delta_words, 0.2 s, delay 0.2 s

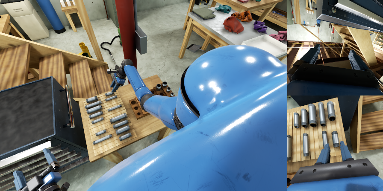R -227 720 543, -54 80 -25, -42 0 91, 34. L -427 532 40, -73 5 68, -68 0 -73, 94. Base. Head -42 56. Camera 1611, 0 83 55, 100 0 0

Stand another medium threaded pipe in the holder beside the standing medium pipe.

R left 12 down 7 near 4 tipaway 0 B500500500
